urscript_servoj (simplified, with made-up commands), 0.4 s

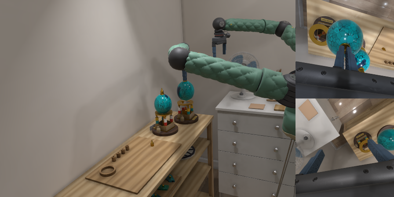R joints 119 40 -95 102 -66 98 -117, 727 -144 1328, 0 0 -100, 0 100 0, 110. L joints 112 31 -105 89 108 -87 75, 848 103 1190, 0 0 -100, -33 94 0, 5. Torso joints 701. Base. Camera -373 1497 1644, 73 -62 -30, -67 -74 -9
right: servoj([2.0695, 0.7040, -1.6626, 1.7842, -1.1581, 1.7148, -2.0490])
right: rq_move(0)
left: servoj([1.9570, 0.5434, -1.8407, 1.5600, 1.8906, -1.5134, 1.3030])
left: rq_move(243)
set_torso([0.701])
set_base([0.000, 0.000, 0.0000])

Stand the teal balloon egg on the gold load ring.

right: servoj([2.0705, 0.7046, -1.6619, 1.7851, -1.1572, 1.7150, -2.0483])
left: servoj([1.8986, 0.3546, -1.8394, 1.3127, 1.8941, -1.5030, 1.2463])
left: rq_move(255)
set_base([0.000, 0.000, -0.0001])
